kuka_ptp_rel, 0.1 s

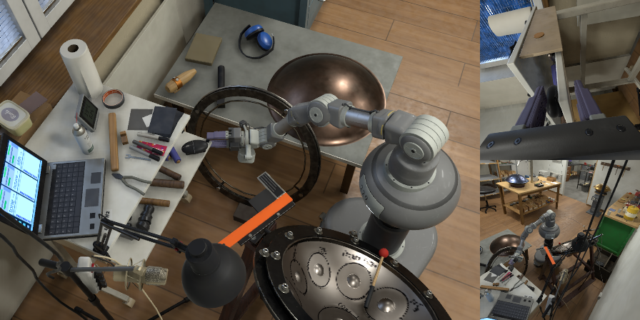R joints 62 106 20 47 -55 -59 -81, 564 -505 646, 94 -35 0, 0 0 -100, 46. Torso joints 64. Camera 828 650 2384, -17 -50 -85, -93 36 -3

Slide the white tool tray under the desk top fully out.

PTP_REL {A1 -0.19, A2 0.26, A3 -0.06, A4 -0.66, A5 -0.06, A6 0.20, A7 0.36}
